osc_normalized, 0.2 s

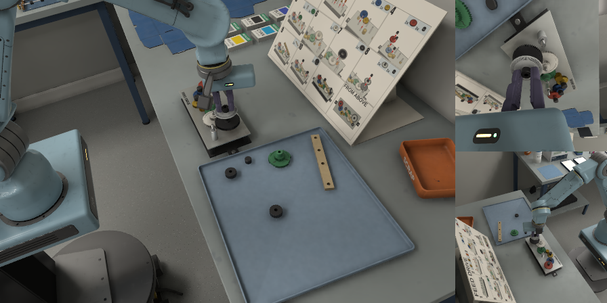R 544 -93 99, 0 -1 -100, -94 34 -1, 15. Base. Camera 396 -674 589, 16 67 -73, 92 -36 -12

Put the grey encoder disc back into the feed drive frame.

[0.005, 0.006, -0.013, 0.015, -0.012, -0.001, 0.75, 0.000, 0.000, 0.000]
